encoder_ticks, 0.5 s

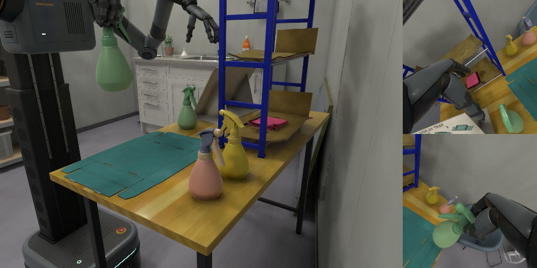R joints 50 56 -29 132 54 -104 65, 522 -142 444, -1 0 -100, 100 -1 -1, 8, tips 17 30 123, 24 57 125, 6 52 124, -13 56 121. L joints 1 50 22 137 54 -99 24, 459 374 388, 0 0 -100, -100 0 0, 96, tips 17 13 122, 29 -106 123, 6 -107 125, -18 -107 121. Torso joints 728. Base. Camera 1100 -639 413, -50 80 -34, 85 53 -1
2615,2689,1716,3555,2658,859,2787,8,17,30,123,24,57,125,6,52,124,-13,56,121,2057,2621,2295,3607,2658,920,2324,96,17,13,122,29,-106,123,6,-107,125,-18,-107,121,728,0,0,2048

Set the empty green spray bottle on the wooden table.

2615,2690,1717,3557,2659,858,2787,0,20,62,109,22,30,111,6,49,123,-13,50,118,2056,2621,2296,3608,2658,919,2324,96,17,13,122,29,-106,123,6,-107,125,-18,-107,121,728,3,0,2026
